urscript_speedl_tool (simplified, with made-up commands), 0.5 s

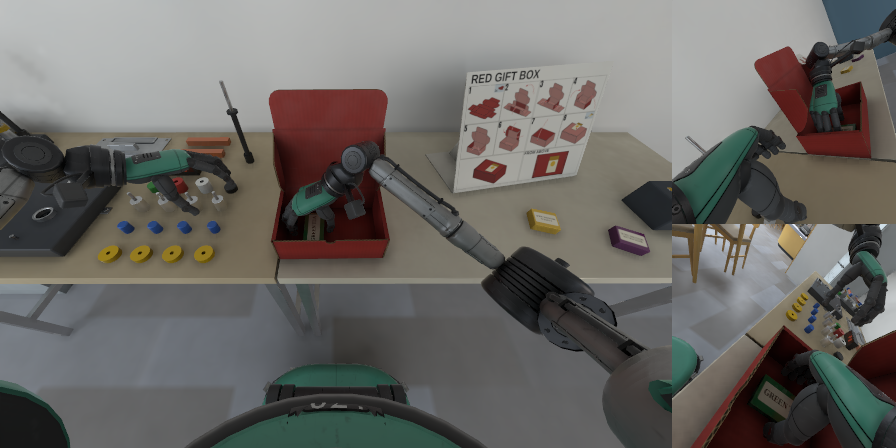R -58 441 318, 1 100 1, -100 1 -4, 70, tips 15 4 124, 21 89 125, 4 89 125, -12 90 122, -27 91 109. L -267 342 337, 35 93 12, -70 34 -62, 80, tips 15 1 125, 21 -94 125, 4 -94 125, -12 -94 122, -28 -96 107. Base. Head 0 45. Camera 1276, 0 80 60, 100 0 0

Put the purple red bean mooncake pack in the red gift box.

right: speedl(in_tool([0.055, -0.026, -0.159, 0.00, 0.00, 0.01]), a=5)
right: rq_move(31)
right: set_thumb([0.000, -0.005, 0.000])
right: set_index([0.000, 0.005, 0.000])
right: set_middle([0.000, 0.005, 0.000])
right: set_ring([0.000, 0.005, 0.000])
right: set_little([0.000, 0.004, -0.002])
left: speedl(in_tool([0.000, 0.000, 0.000, 0.00, 0.00, 0.00]), a=5)
left: rq_move(42)
left: set_thumb([0.000, 0.000, 0.000])
left: set_index([0.000, 0.000, 0.000])
left: set_middle([0.000, 0.000, 0.000])
left: set_ring([0.000, 0.000, 0.000])
left: set_little([0.000, 0.000, 0.000])
set_base([0.000, 0.000, 0.000])
set_head([0.00, 0.00])
